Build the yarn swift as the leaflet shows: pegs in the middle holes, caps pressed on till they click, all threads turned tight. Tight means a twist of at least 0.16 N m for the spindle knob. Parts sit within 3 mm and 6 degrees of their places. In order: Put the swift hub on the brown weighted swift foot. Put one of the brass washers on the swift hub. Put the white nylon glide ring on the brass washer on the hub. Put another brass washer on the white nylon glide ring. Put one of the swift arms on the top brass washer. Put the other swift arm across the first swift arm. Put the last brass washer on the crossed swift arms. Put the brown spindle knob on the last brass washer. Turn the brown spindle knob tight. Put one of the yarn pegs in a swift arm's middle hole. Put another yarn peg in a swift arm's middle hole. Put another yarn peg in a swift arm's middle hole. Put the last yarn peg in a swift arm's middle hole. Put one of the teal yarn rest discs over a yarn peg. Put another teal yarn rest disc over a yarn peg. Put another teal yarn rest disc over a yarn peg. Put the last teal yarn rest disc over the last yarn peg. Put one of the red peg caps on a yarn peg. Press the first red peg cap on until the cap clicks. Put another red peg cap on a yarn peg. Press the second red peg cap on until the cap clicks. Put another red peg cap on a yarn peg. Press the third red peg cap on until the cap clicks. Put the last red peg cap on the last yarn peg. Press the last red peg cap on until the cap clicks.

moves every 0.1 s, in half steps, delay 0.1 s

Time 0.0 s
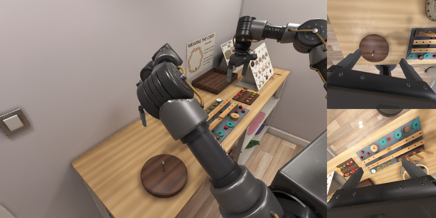C535 R591612475500600500416500446110e633550428 L485622404500600500584500554110e497552342

hold
R500498500 L500498500
R500490500e500490500 L500490500e500492500
R500480500e500480500 L500480500e500480500
R500470498e502470500 L500472500e498470500
R502464498e502464502 L500464498e498464500
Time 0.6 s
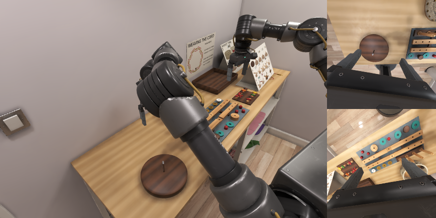C535 R591610475500600500416500446110e633546428 L485620404500600500584500554110e497548342

R502456500e500458500 L500456498e500458500
R500448500e494454496 L500448500e504452500
R500444500e490454493 L502444500e508452501
R500450500e494454496 L500448500e504454500
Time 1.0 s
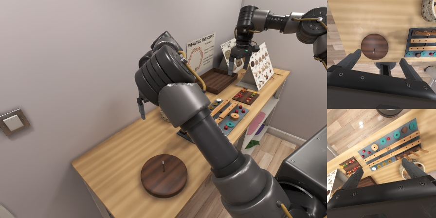C535 R592600475500600500416500446110e632537427 L485610404500600500584500554110e498539342

R500456500e498456500 L500454500e500456500
R500458500e500456500 L500460500e500458500
R500456500e500456500 L500458500e500456500
R500454500e500454500 L500454500e500454500
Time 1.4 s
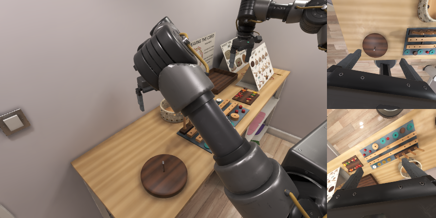C535 R592591475500600500416500446110e632528427 L485601404500600500584500554110e498530342

R500454500e500456500 L500452498e500454500
R500456500e500456500 L500456498e500456500
R500458500e502458500 L500458500e498458500
R500456500e500458500 L500458500e500458500
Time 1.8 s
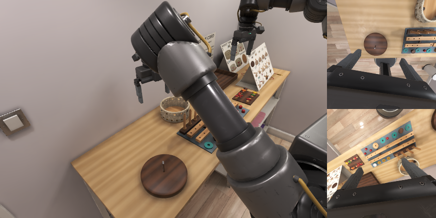C535 R591581475500600500416500446110e632519427 L485591404500600500584500554110e498520342

R500456500e500458500 L500456500e500456500
R500458500e502458502 L500458500e500456500
R500458498e502456502 L500458500e498456500
R500454500e502454500 L500454500e500454500
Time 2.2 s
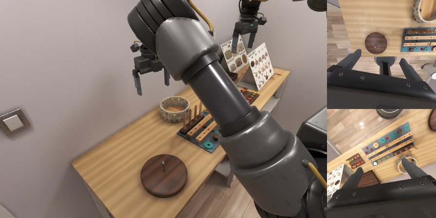C535 R591573475500600500416500446110e632510427 L485582404500600500584500554110e498511342

R500454500e500454500 L500454500e500454500
R500454500e500454500 L500454498e500456500
R500454498e500454498 L502454498e500456500
R500456498e500456500 L500456500e500456500
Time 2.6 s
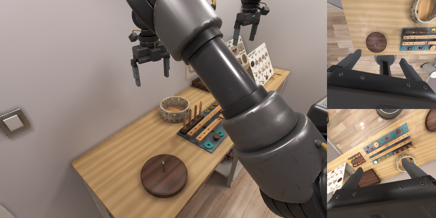C535 R591563475500600500416500446110e632500427 L485573404500600500584500554110e498502342

R500456500e500456500 L500456500e500456500
R500458500e502458502 L500456500e500456500
R500454500e500456500 L500454500e500456500
R502456500e500456500 L500456500e500456500
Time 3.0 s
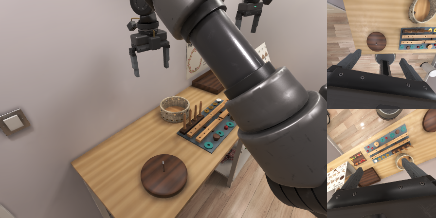C535 R591554475500600500416500446110e632491427 L485564404500600500584500554110e498493342

R500458500e502456500 L500458500e498456500
R500464500e508458505 L500466498e494460500
R500472500e510464507 L500472500e492466497
R500482500e506478504 L500482500e496478500
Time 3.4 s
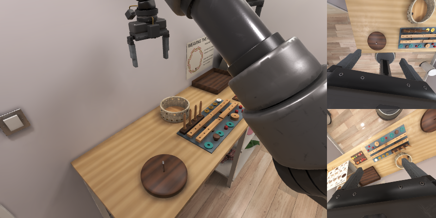C535 R591546475500600500416500446110e633483428 L485556404500600500584500554110e497485342

R500492500
hold
hold
hold
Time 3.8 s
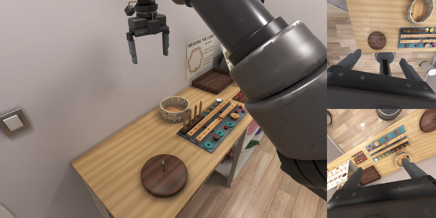C535 R591545475500600500416500446110e633482428 L485555404500600500584500554110e497484342

hold
hold
L502498500 B500500505
B500500516
B501500529
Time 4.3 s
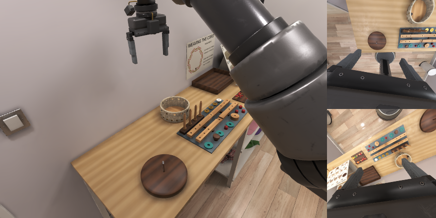C535 R590545475500600500416500445110e631482428 L485554403500600500584500555110e497484340

R494498496 L494500496 B502500541
L492500493 B502500552
R492498495 B501500561
L498500496 B502500569
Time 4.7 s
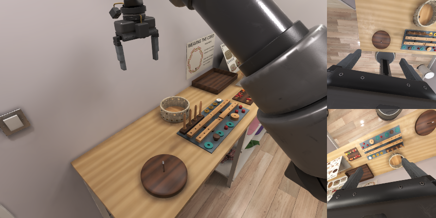C535 R569545471500600500424500435110e614482430 L473554386500600500576500565110e494484323

R500498496 B502500573
L502498496 B502500578
B502500579
B503500579
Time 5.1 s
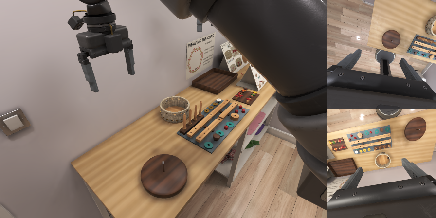C535 R535545458500600500440500420110e587482427 L460554354500600500560500580110e494484296

B503500577
B502500573
B502500567
B502500557
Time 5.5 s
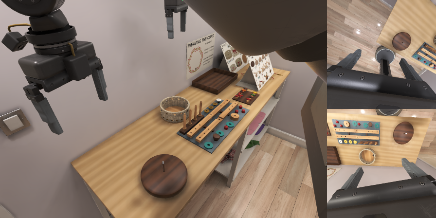C535 R503545437500600500459500409110e562482420 L454555319500600500541500591110e500484271

L504498502 B501500547
L502498506 B501500537
R504500506 B501500525
B501500512
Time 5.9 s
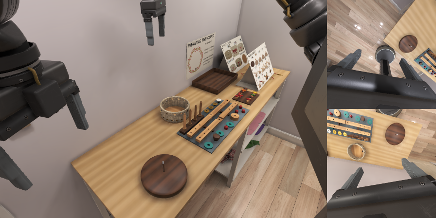C535 R488544422500600500472500404110e550482413 L454554299500600500528500596110e505484259

L500500506
R504500504 L502500506
hold
hold
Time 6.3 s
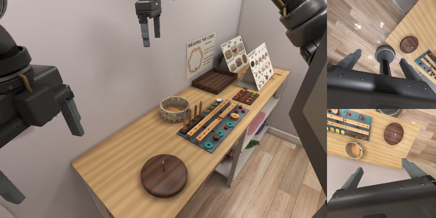C535 R487545421500600500473500404110e550482414 L454554298500600500527500596110e505484259

hold
hold
hold
hold
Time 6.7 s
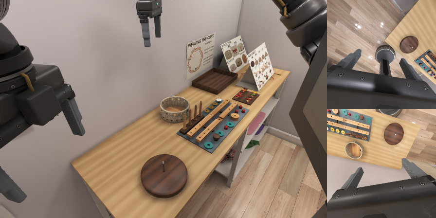C535 R487544421500600500473500404110e550482414 L454554298500600500527500596110e505484259

R500500502
hold
R506504502500498500460
R518518507500490500460e524494534
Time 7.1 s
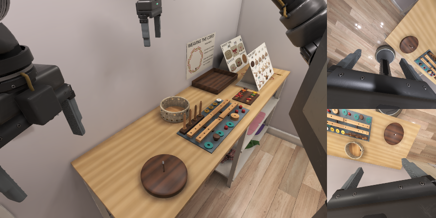C535 R487545422500600500473500404110e550482414 L454554298500600500527500596110e505484259

R535536517500482500460e544492557
R554556526500472500466
R568568535500466500500
R572574537498460500500
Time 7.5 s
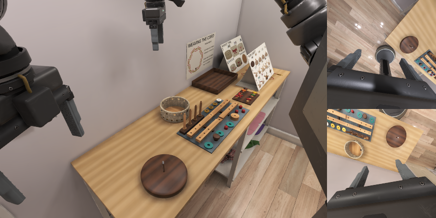C535 R495553425500600500488500401065e560482429 L454554298500600500527500596110e505484259

R572576537498460500500
R572578535500460500500
R572576533500460500500
R572576533500460500500
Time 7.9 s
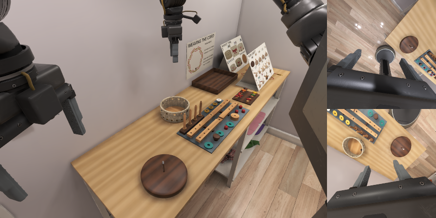C535 R510569433500600500516500401065e572489446 L454554298500600500527500596110e505484259

R574578535500462500500
R573578537500460500500e551560566
R573578537500460500500e553572568
R573576537500462498500e554570560
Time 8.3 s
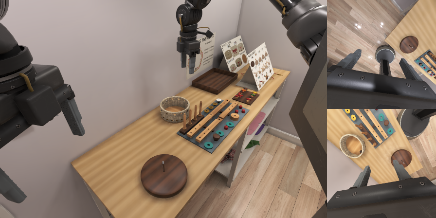C535 R525585440500600500543500410065e583501460 L454554298500600500527500596110e505484259

R574576535500462498500e557564550
R572576535500460500500e561570546
R572576535500460500500e563574543
R572576535500462500500
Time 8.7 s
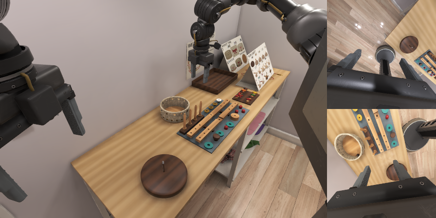C535 R539601448500600500567500426065e595515470 L454554298500600500527500596110e505484259

R572578535500462500500e568576531
R574578535500460500500e572578525
R574578535500460500500e577580520
R572576535502460500500e573578511
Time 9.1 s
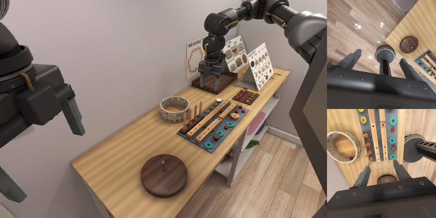C535 R554617456500600499585500447065e610531476 L454554298500600500527500596110e505484259

R572576535502460500500e574580505
R572578535502460500500e574570501
R572576535500462500500e573552493
R573576537500460500500
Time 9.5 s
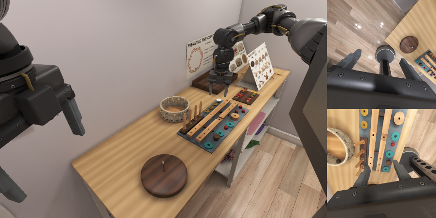C535 R569634463500600500596500473065e625545476 L454554298500600500527500596110e505484259

R573576537500460500500
R574578535502460500500e553520490
R572576535502460500500e543510491
R574576535502460500500e533504492
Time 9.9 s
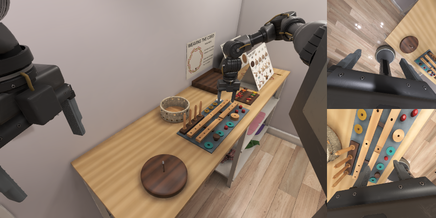C535 R584650471500600500600500501065e636549473 L454554298500600500527500596110e505483259

R572576535500462500500e522502496
R570574535500462502500e510502499
R564566533500464502500
R550550526500472502500
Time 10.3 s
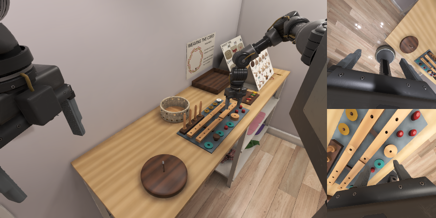C535 R598665478500600500596500528065e639550473 L454554298500600500527500596110e505483259

R533534516502480500500
R516516507
hold
hold
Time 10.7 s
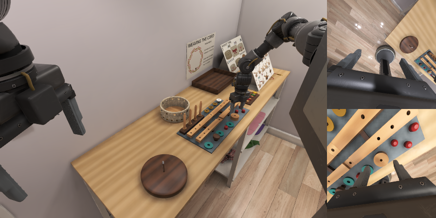C535 R604671481500600500592500539065e638550473 L454554298500600500527500596110e505483259

hold
hold
R500522500
R498542500
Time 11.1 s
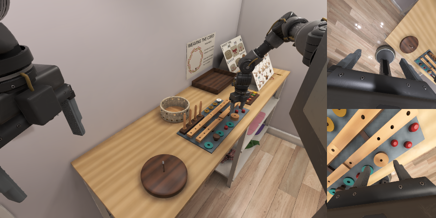C535 R604673481500600500592500539065e637551473 L455554298500600500527500596110e505483259

R498556500498500500500
R498554500e454528505
R500544500
R502528498
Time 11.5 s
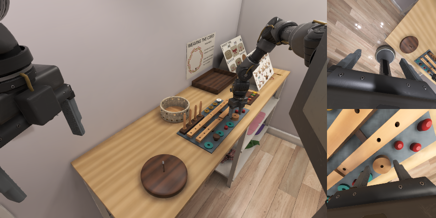C535 R604684481501600499592500539065e627556475 L454554298500600500527500596110e505483259

R498512500
hold
hold
hold
R500500500500500500460
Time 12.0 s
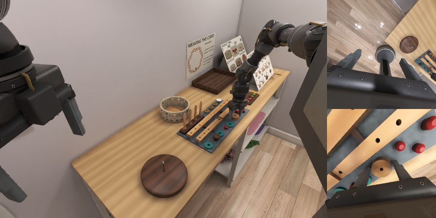C535 R604685481500600499592500539065e625557475 L454554298500600500527500596110e505483259

R500500500500500500460
R502500498500500500460
R500498498500500500460
R500498500500500500460
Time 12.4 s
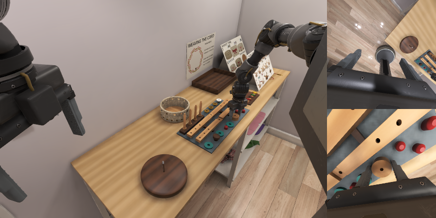C535 R604685481500600499592500539051e625557475 L454554298500600500527500596110e505483259

R500498500500500500490
R500500500500500500490
R500500500500500500490
hold
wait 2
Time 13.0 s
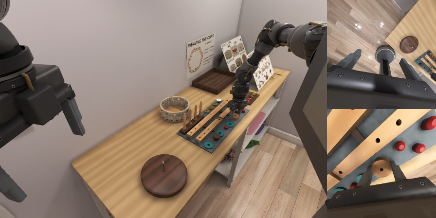C535 R604685481500600499592500539050e625557475 L454554298500600500527500596110e505483259

hold
R498478496
R491456489500498500500
R468444472500492500500
R443448450500486500500
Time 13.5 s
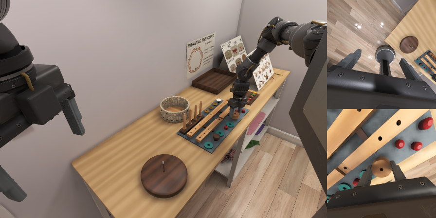C535 R601678479500600500591500541050e630553475 L454554298500600500527500596110e505483259

R423460432500482500500
R415474424500482500500
R413482422500480500500
R413482422500480500500
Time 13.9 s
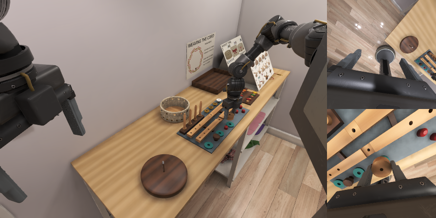C535 R585672464500600500585500552050e623554476 L454554298500600500527500596110e505483259

R415482422498480500500
R415482422498480500500
R413482422500480500500
R413482422500480500500
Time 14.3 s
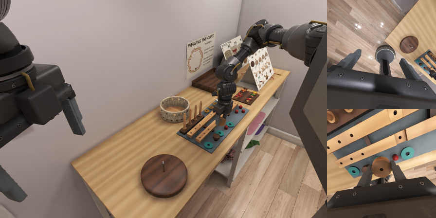C535 R568668448500600500577500564050e606558475 L455554298500600500527500596110e505483259

R411482421500480500500
R413482422500480498500
R414482420500480500500
R414482420500480500500
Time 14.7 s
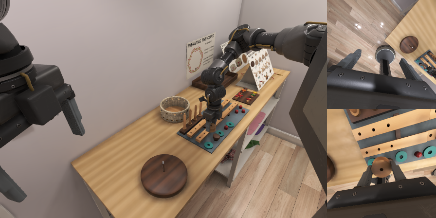C535 R550664432500600500567500574050e583561470 L454554298500600500527500596110e505483259

R413482422500482500500
R413482422500482500500
R415482422500480500500
R415482422500480500500e400492435
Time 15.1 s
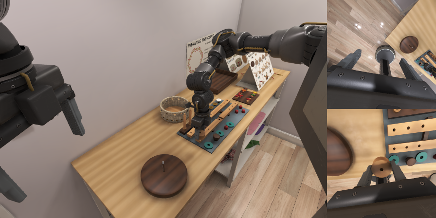C535 R532661415500600500556500583050e561562460 L454554298500600500527500596110e505483259

R413480422500480500500e401478429
R413480422500480500500e409478425
R413480422500480500500e419486422
R413482422500480500500e428488421
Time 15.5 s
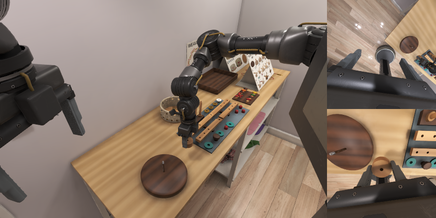C535 R514657399501600500543500590050e542559444 L454554298500600500527500596110e505483259

R417482426500480500500
R421482428500482502500
R438486443500486502500
R457490459500490502500
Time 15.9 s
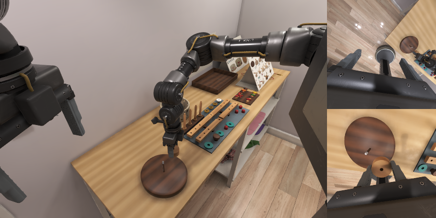C535 R498654385501600500532500595050e531557428 L454554298500600500527500596110e505484259

R479494480
hold
hold
hold
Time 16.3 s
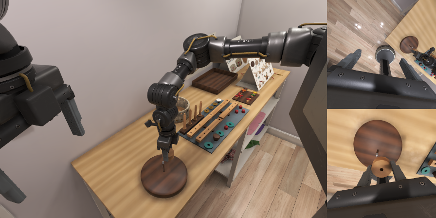C535 R496653382500600500530500595050e529556425 L454554298500600500527500596110e505484259

R500500500
hold
hold
R488510497
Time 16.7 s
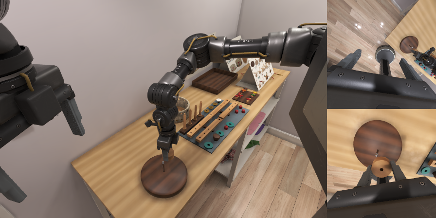C535 R496653382500600500530500595050e529556425 L454554298500600500527500596110e505484259

R474518494
R468522494
R470518494
R482516497500500500500
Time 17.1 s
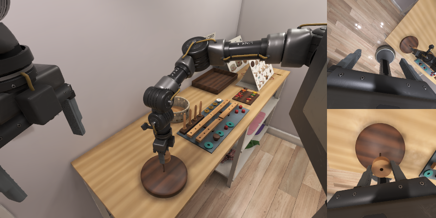C535 R490657381501600500530500595050e527559420 L454554298500600500527500596110e505484259

R494514498
R502514500
R502512502
R500512500
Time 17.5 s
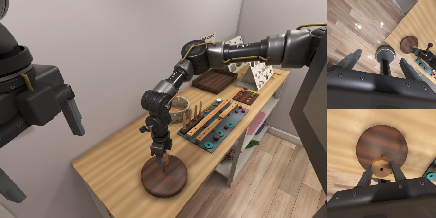C535 R490660381501600499530500595050e527561418 L454554298500600500527500596110e505484259

R500510500
R500508500
R500502500
hold
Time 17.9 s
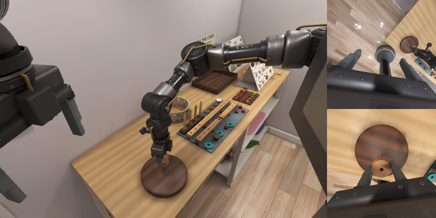C535 R489661381501600500530500595050e527562418 L454554298500600500527500596110e505484259

hold
hold
R500506500
R500510500
R500514500
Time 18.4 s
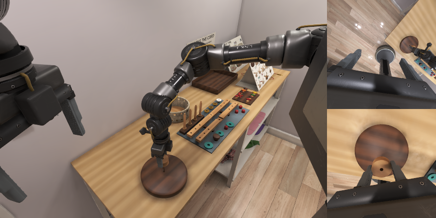C535 R489663381501600499530500595050e527563418 L454554298500600500527500596110e505484259

R500512500
hold
hold
hold
hold
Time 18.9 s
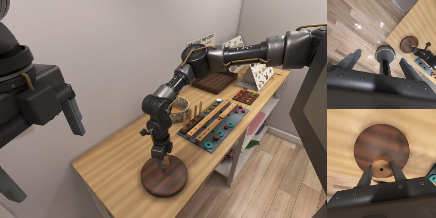C535 R489664381500600500530500595050e527564417 L454554298500600500527500596110e505484259

R502502500
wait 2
R504502502
hold
R502502500
hold
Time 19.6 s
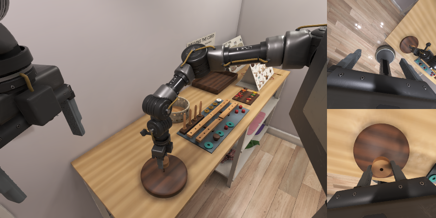C535 R490664381501600499530500595050e527564418 L454554298500600500527500596110e505484259

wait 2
R498514500
R500532500
R500544500
R500546500
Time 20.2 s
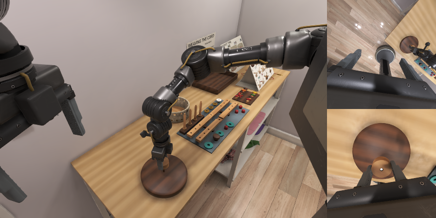C535 R490668381501600499530500595050e527568416 L454554298500600500527500596110e505484259

R500544500
R502538500
R500526500
R500516500
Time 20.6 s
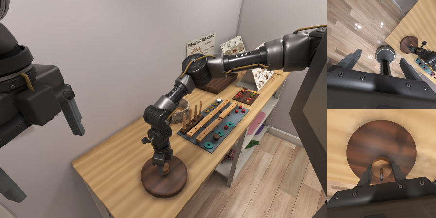C535 R490677381501600499530500595050e528573413 L454554298500600500527500596110e505484259

R500508500
hold
hold
hold
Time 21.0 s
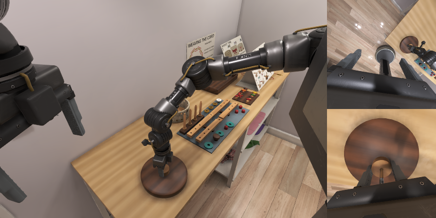C535 R490678381501600499530500595050e528574413 L454554298500600500527500596110e505484259

R500498500500500500512
hold
hold
hold
R500488500
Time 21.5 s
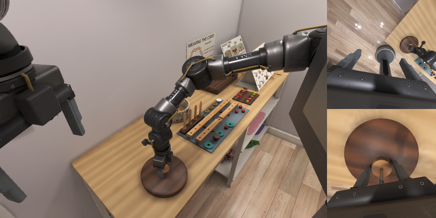C535 R490678381501600499530500595062e528574413 L454554298500600500527500596110e505484259

R500464500
R500434500
R500408500e492432526
R520402503
